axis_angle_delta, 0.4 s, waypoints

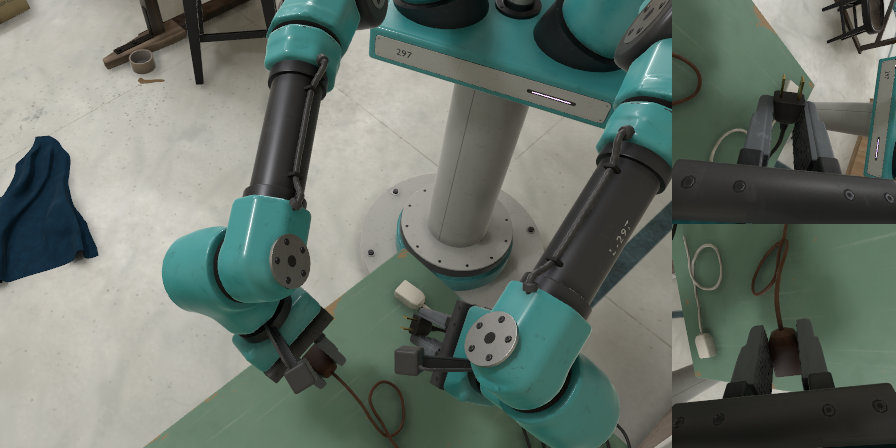R 820 -9 864, -8 58 -81, 90 -30 -31, 24. L 740 97 895, -38 -70 -61, -82 -5 57, 21. Camera 1079 133 1546, -53 -25 -81, -43 90 0

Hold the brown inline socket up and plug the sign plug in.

right position: 0.3 -0.7 3.2; rotation: 0.70 0.47 -0.54 25.9; gripper: 0.0
left position: -0.1 -3.8 1.0; rotation: -0.56 0.59 0.58 20.8; gripper: 0.0
